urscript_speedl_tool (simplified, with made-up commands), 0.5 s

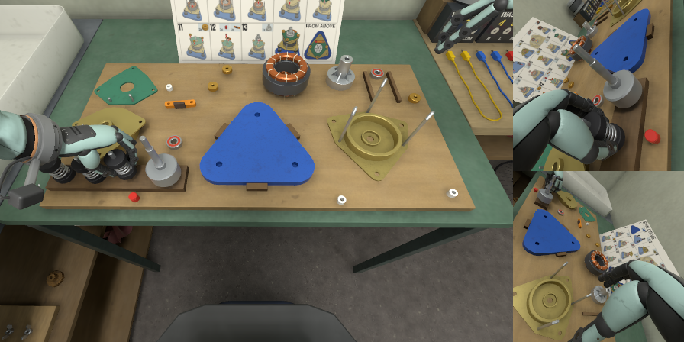R 303 214 296, 0 100 0, -81 0 58, 81, tips 13 -10 103, 18 89 104, 3 90 105. L -238 371 222, 0 100 0, -65 0 -76, 21, tips 13 -21 104, 20 -55 106, 6 -54 105. Base. Head 0 46. Camera 1240, 0 87 49, 100 0 0

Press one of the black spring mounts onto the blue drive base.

right: speedl(in_tool([-0.001, 0.000, 0.000, 0.00, 0.00, 0.00]), a=5)
right: rq_move(0)
right: set_thumb([0.000, 0.000, 0.000])
right: set_index([0.000, 0.000, 0.000])
right: set_middle([0.000, 0.000, 0.000])
left: speedl(in_tool([-0.008, -0.186, -0.048, 0.00, 0.00, 0.00]), a=5)
left: rq_move(237)
left: set_thumb([0.002, -0.004, -0.002])
left: set_index([-0.001, 0.003, -0.002])
left: set_middle([0.001, 0.002, -0.001])
set_base([0.000, 0.000, 0.000])
set_head([0.00, 0.00])
